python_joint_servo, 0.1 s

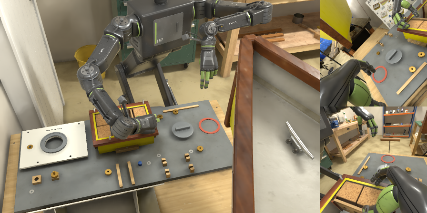R joints 76 52 -78 58 133 -104 -51, 435 -312 127, -63 17 -76, 25 97 1, 57, tips 15 9 125, 24 81 125, 6 80 125, -10 43 56, -22 42 51. L joints 102 33 -92 129 66 -74 73, 388 15 190, 1 0 -100, -87 49 -1, 78, tips 15 0 125, 24 -93 126, 7 -93 125, -10 -40 66, -21 -39 60. Torso joints 378. Base. Camera 1244 -702 1095, -62 36 -70, 49 87 1
right.servo_j([1.329, 0.903, -1.364, 1.011, 2.314, -1.809, -0.895])
right.gripper.move(0.057)
right.move_thumb(0.015, 0.009, 0.125)
right.move_index(0.024, 0.081, 0.125)
right.move_middle(0.006, 0.080, 0.125)
right.move_ring(-0.010, 0.043, 0.056)
right.move_little(-0.022, 0.042, 0.051)
left.servo_j([1.788, 0.571, -1.601, 2.255, 1.144, -1.290, 1.268])
left.gripper.move(0.078)
left.move_thumb(0.015, 0.000, 0.125)
left.move_index(0.024, -0.093, 0.126)
left.move_middle(0.007, -0.093, 0.125)
left.move_ring(-0.010, -0.040, 0.066)
left.move_little(-0.021, -0.039, 0.060)
torso.move(0.378)
base.move(0.000, 0.000, 0.000)

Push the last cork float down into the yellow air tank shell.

right.servo_j([1.329, 0.904, -1.364, 1.014, 2.314, -1.808, -0.893])
right.gripper.move(0.059)
right.move_index(0.024, 0.082, 0.125)
right.move_middle(0.006, 0.083, 0.125)
left.move_little(-0.021, -0.039, 0.059)
